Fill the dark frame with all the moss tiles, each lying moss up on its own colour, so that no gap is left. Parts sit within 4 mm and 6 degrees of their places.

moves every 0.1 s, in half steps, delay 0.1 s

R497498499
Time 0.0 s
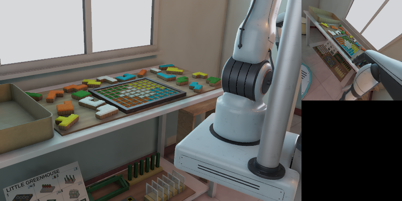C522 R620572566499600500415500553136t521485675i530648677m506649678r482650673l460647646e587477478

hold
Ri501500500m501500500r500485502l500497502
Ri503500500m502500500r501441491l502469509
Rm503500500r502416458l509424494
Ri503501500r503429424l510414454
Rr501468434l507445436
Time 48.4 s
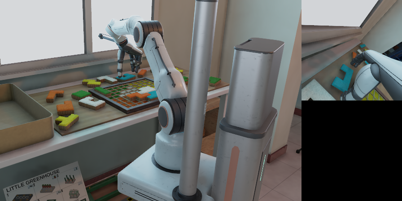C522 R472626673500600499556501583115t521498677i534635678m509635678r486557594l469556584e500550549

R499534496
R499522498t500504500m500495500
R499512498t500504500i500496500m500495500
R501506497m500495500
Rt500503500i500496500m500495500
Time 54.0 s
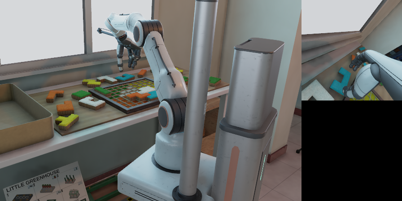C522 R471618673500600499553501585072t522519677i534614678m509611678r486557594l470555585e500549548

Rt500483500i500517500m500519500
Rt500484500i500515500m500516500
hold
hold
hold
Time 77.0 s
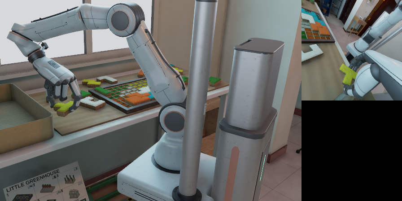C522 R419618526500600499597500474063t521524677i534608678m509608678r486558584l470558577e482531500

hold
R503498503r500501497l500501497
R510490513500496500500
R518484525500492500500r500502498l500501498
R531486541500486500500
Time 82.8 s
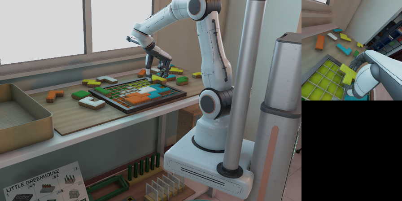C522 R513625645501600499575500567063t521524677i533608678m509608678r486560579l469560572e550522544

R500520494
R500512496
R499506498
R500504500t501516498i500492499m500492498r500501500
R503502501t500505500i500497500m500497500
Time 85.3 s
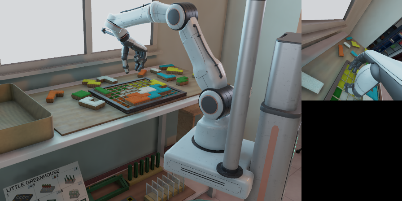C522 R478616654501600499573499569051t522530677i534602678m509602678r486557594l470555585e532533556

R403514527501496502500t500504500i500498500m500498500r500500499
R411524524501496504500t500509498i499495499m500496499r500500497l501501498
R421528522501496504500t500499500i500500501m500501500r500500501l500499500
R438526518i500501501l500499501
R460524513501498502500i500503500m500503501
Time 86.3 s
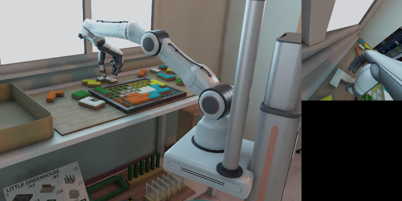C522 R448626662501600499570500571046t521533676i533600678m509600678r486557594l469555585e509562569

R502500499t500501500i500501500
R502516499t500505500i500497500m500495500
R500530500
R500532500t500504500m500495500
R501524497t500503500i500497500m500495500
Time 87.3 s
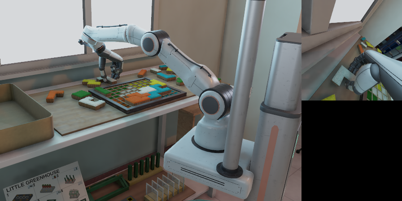C522 R448633662500600500570500571032t522539677i533593678m509591678r486557594l469555585e509563570

R501496497t500503499i501500500m500497499
R501488497t501512497i500498499m500494498r500500497l501501497
R502474499t501520495i499494498m500491497r500500496l501501496
R502450499t501520495i499492498m500491497r500500496
R502430499r500500496l501501496
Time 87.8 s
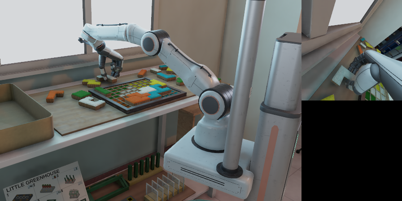C522 R448630662500600500570500571029t522542676i534593677m509591678r486557591l470556582e509562569

R502438499t501517496m499490497r500500496
R501464497m499490496r500501496l501501497
R502486499r500501496l500501497
R502494499
Rt501518495r500501496l500501497
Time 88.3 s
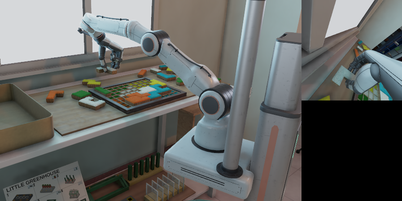C522 R448619662500600500570500572029t522542676i534592678m509591678r486558585l470558577e508563570

hold
R503496497500498500500r499501497l500501497
R507488495500490500500r499501497
R510478492501480502500
R513480490501472502500r500502498
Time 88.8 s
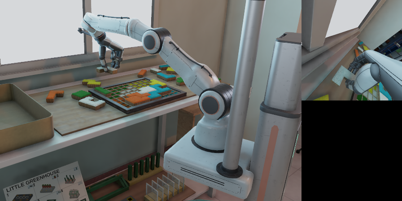C522 R449618662501600499566500575029t522542676i534592678m509591678r486559580l469559573e510560569

R515490488500466500500
R516498485500464500500
R518498485501462502500
R518496485501462502500
R516496487501462502500
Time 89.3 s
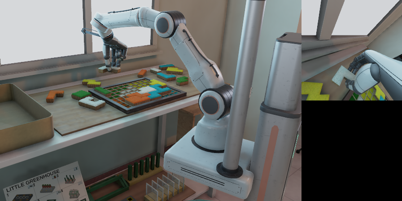C522 R453616658501600499538501593029t522542676i534592678m509591678r486561579l469559573e522542560

R516496487501462502500
R516496487501462502500
R516496487503462501500
R516498487501464502500
R518498485500464500500
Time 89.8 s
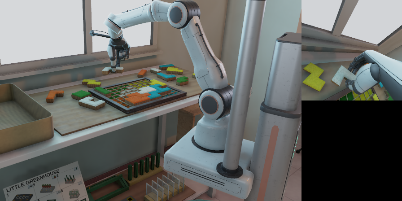C522 R456616655500600500502500600028t522542676i534592678m509591678r486561579l469559573e534531553

R518496486500462500500
R516496487501462502500
R516498487501462502500
R516498487498464501500
R516496487498464501500
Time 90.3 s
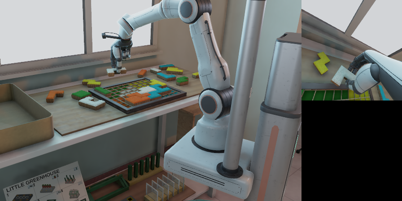C522 R461616651501600500466500594029t522542676i534592678m509591678r486561579l469559573e543525548

R516498487499462503500
R516496487501462502500
R516498487500464500500
R516496487498462501500
R516498487498462501500
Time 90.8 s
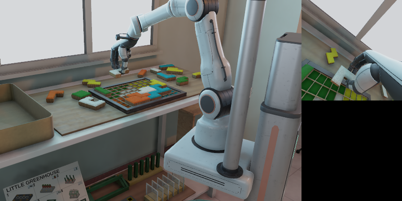C522 R465616648501600501435500576028t522542676i534592678m509591678r486561579l469559573e549523546

R516498487499462503500
R516498487496464501500
R516498485498462501500
R516498485498462501500i498492497
R516498485498462501500
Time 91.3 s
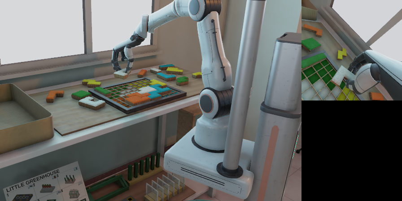C522 R469616644500600501412500548028t522542676i534592678m509591678r486561579l469559573e552523547

R515498488496462501500
R516500487496462501500
R516498485498464501500
R516498485497462499500
R516500485497462499500
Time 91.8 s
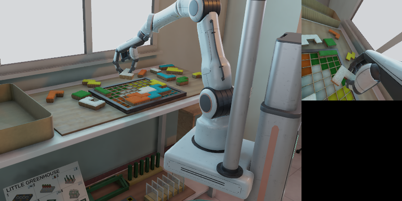C522 R473616641499600501401499514028t522542676i533592677m509590677r486561579l469559573e552524552

R516500487497462499500
R516498485497462499500
R516498485497462499500
R516500485497462499500
R516500485497462499500
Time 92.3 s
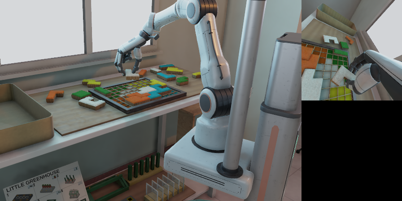C522 R476616638499600501403499477028t522542676i533592677m509590677r486561579l469559573e551527558

R516500485497462499500
R516500485497462499500
R516512485497462497500
R516522487499464496500
R513524489499470496500
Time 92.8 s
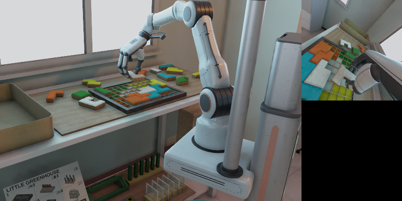C522 R480618634499600501417499444028t522542676i533592677m509590677r486561579l469559573e549531564

R509518490497478499500
R506516493497488499500
R506514498
R504512499
R501506497
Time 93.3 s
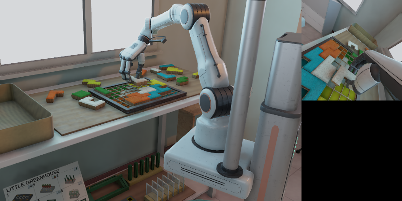C522 R482623633499600500426499433028t522542676i533592677m509590677r486561579l469559573e546534568

hold
R501498497
hold
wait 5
R504500499500492500500
R504502499500486500500
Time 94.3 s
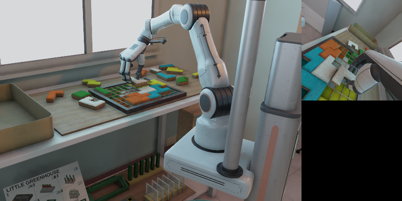C522 R482623633499600500426499433028t522542676i533592677m509590677r486561579l469559573e546534568

R502508499500490500500
R501516497
R502522495
R506522493
R507520495
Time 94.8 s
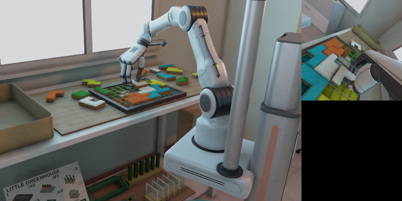C522 R483628632499600500430499428028t522542676i533592677m509590677r486561579l469559573e545536570

R503514497t500513496i500494499m500493497
R501508497t500505499i500498500m500497499
R501504497t500499500i500501500m500501500
Rt500499500m500501500
Rt500499500i500502500m500502500
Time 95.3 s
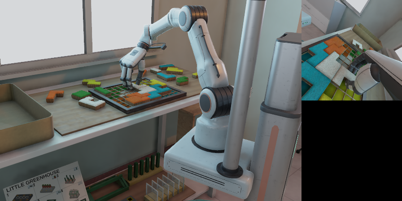C522 R483631632499600500430499428031t522540676i533593677m509591678r486561579l469559573e545536571

Rt500498500i500503500m500502500
Rt501497500i500503500m500503500
Rm500503500
R500496500t500499500i500499500m500502500
R499486498t500499500i500498500m500502500r500499501l500499501
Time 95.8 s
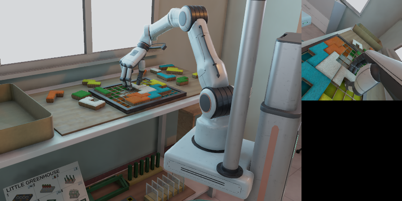C522 R483631632499600500430499428038t522537676i533597677m509595678r486561579l469559573e545536571

R499474496i500499500m500502500r500499505l501497504
R493462494500504500500t499499500i500501501r500498505l501497508
R486456491500512500500t499497500i500504501m500503500r500498510l500499506
R467456481500524500500t499491500i500510500m500509500l500499503
R453462473500532500500t500486500i501514500m500514500r500500505l501500502
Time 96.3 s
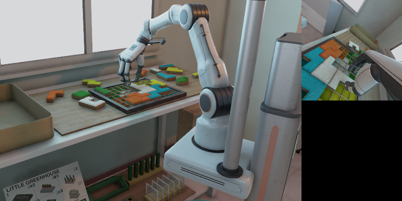C522 R480623631499600500426499433042t521534676i533598678m509599678r486558588l469556580e546534568

R447470469500536500500t500483500i501517500m500517500r500500503l501500502
R445476470501538502500t500487500i500513500m500512500r500500503l501500502
R445480470501538502500l500500503
R445484470501538502500
R445490470503538501500l500500502
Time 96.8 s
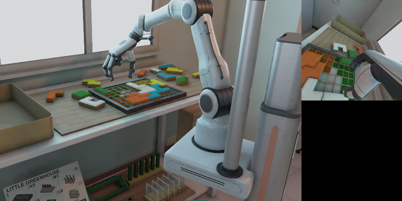C522 R465616623501600499407500462080t521516676i533617678m509617678r486558593l470556583e547528557

R447496469503538501500
R445498470501536504500
R446498472501536504500
R446498472503538503500
R447498469503538501500
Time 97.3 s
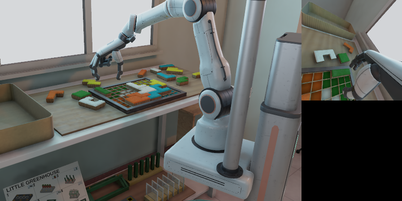C522 R450616615501600499400501497081t521515676i533618678m509617678r486558593l469556584e547524547

R447496469503536501500
R445500470503536501500
R446508472503536501500
R448518471501536502500
R450522472501534502500
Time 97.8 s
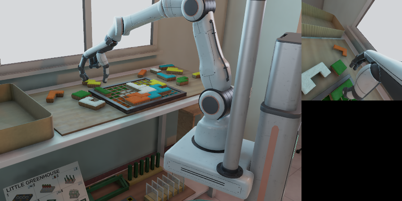C522 R435617607501600499405501532081t521515676i533618678m509617678r486558593l469556584e545522540

R451524474503534501500
R459524477503528503500
R469524482503520503500
R480520488503512501500
R491514495502506499500
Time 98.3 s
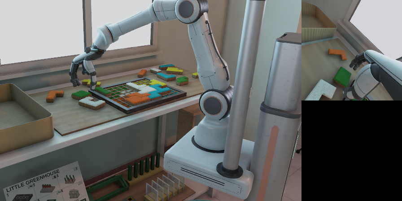C522 R424624602500600500417500555081t521515676i533618678m509617678r486558593l469556584e539524538

R500506500
R502500499
hold
hold
R502514499t500502500i500499500m500499500
R500528500t500506500i500495500m500495500
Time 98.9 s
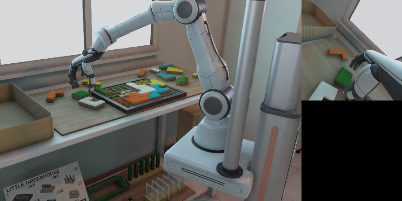C522 R423626601501600500418500557081t521515676i533618678m509617678r486558593l469556584e537524538

R500532500
R502524499t500505500i500495500m500495500
R504514499t500504500i500495500m500495500
R502506499t500504500i500495500m500495500
Ri500495500m500495500
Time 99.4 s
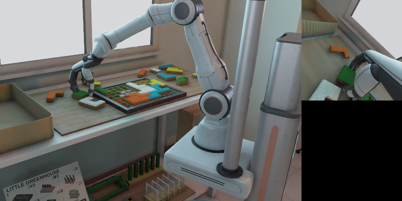C522 R423632601501600500418500557068t521522676i533611678m509611678r486558593l469556584e535526540

Ri500499500m500499500
Rt501510499i500497500m500496499r500500497l501500498
Rt501519497i500493499m500493498r500500496l501501496
R503490501t501520497i499492499m500492498r500500496
R503476501t501521497i499489499m500489498r500500496l501501496
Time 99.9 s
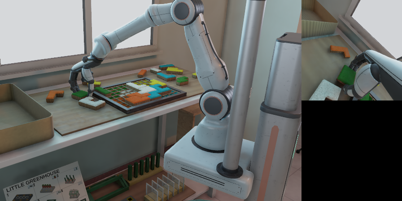C522 R423633601501600500418500557064t521524676i534609678m509609678r486558590l470556581e535526540

R502448499r500500496l501501497
R502430499r500500496l500501497
R502438499r499501496l500501497
R502462499
R502484499r500501496l500501497
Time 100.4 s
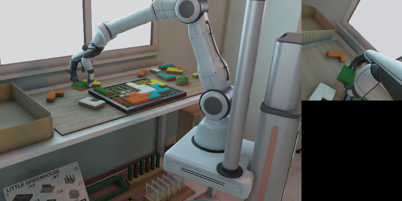C522 R423619601500600501418500557063t521524676i534608678m509608678r486558584l470558576e539524537

hold
Rr500501497l500501497
hold
Rt502521497r499502498
hold
R508492503498502501500
R517484511500504500500
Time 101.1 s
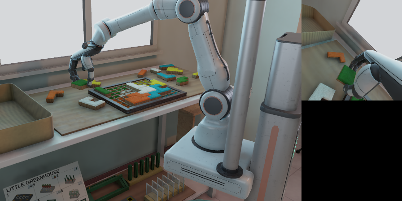C522 R423618601501600500418500557063t521524676i534608678m509608678r486560580l469560572e539523537

R529482519501506502500
R543490526500508500500
R555498536500512500500
R566498543500514500500
R571498545500514500500
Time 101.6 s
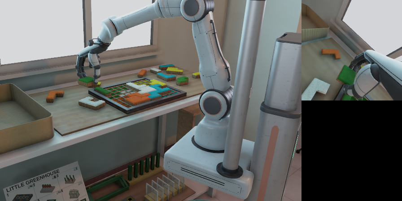C522 R432616607500600500422500562063t522524676i534608678m509608678r486560580l469560572e544522536

R569498546500514500500
R566504543499514498500
R560510537501514497500
R548518529501510497500
R533518519501506497500
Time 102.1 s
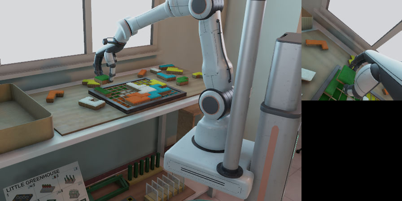C522 R450617619500600500431500572063t522524676i534608678m509608678r486560580l469560572e551520535

R518516512502504499500
R509516505
R503512501
R502506499
R501504497
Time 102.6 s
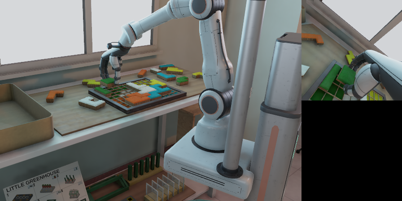C522 R455622623500600500433500574063t522524676i534608678m509608678r486560580l469560572e551520536

hold
hold
hold
R503508501
R503518501500498500500
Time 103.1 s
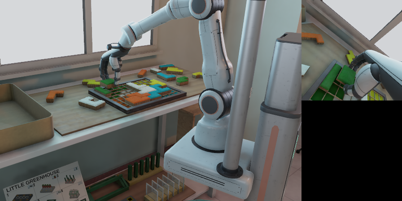C522 R455623623500600500433500574063t522524676i534608678m509608678r486560580l469560572e551520536

R501524497
R497524493
R498518494
R499512498t501516498i499492499m499492498
R502506499t500505500i500497500m500497500
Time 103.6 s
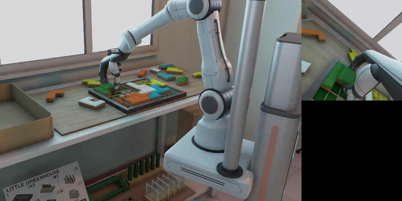C522 R454629622500600500433500574063t522524676i534608678m509608678r486560580l469560572e549521538

R502504499t500499500i500501500m500501500
Rt500499500i500502500
Rt500499500i500503500m500502500
Rt500499500i500503500m500503500
Rt500496500i500506500m500507500r500499502l500499502
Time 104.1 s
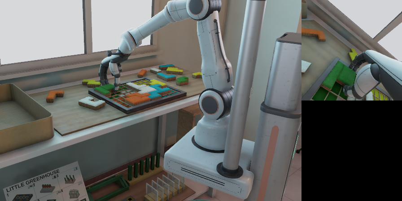C522 R454630622500600501433500574068t521521677i533610678m509610678r486560580l469560572e549521538

Ri500507500m500507500r501496504l500500504
R500500500i500506500m500506500r500498508l500498505
R500492500t500499500i500504500r500499506l501497508
R502480499r500500504
R506464504500502500500i500499500m500499500r500500503l500500504
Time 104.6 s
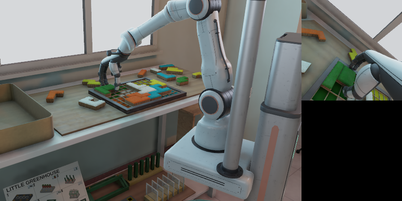C522 R454629622500600500433500574079t521517677i534617678m509617678r486557588l469556580e549521538

R511454511500504500500t500498500i501500500m500501500r500500503l501500503
R521454526500506500500i501500500m500501500r500500503
R535462540500510500500i500501500m500501500r500500503
R548468556498514501500r500500503
R558476565500518500500i499500500l500499501
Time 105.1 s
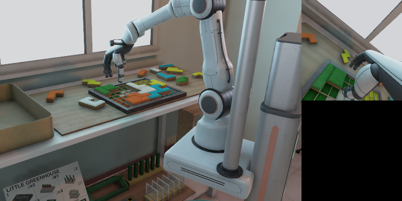C522 R460618629500600500437500578081t521516677i534618678m509618678r486557592l470556584e552520536

R563486574500520500500
R567492577500522500500
R567498579501522497500
R567500579501520497500
R565498578502520499500
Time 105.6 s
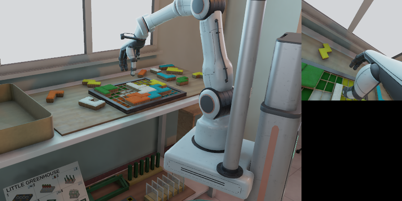C522 R477616650500600499453501589081t521515677i533618678m509618678r486557594l470555585e553521542

R567498577502522499500
R567498577502522499500
R565500578504520499500
R565500580504522499500
R567498577501522497500
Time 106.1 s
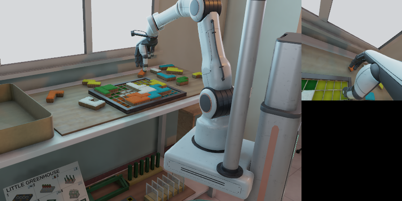C522 R494616672499600499472501596081t521515677i533618678m509618678r486557594l470555585e553524551

R567498577502520499500
R564498576504520499500
R567500577504522499500
R565498578502522499500
R565498578502522499500
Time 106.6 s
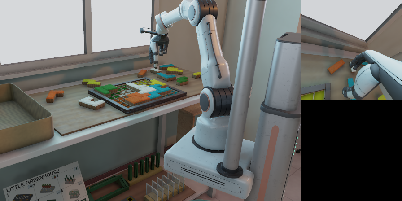C522 R512616693499600499492501600081t521515677i533618678m509618678r486557594l470555585e553530564

R565498578502520499500
R566506575503520497500
R563516572503520497500
R557522568502520499500
R549526560502516499500
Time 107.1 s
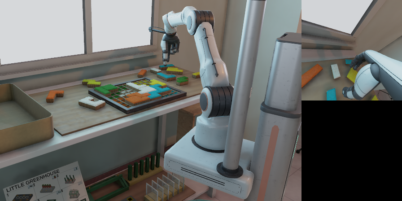C522 R530619715500600498511502599081t521515677i533618678m509618678r486557594l470555585e554542580

R536526544504512499500
R524524527504508499500
R512516515
R504512505502502499500
R500506500
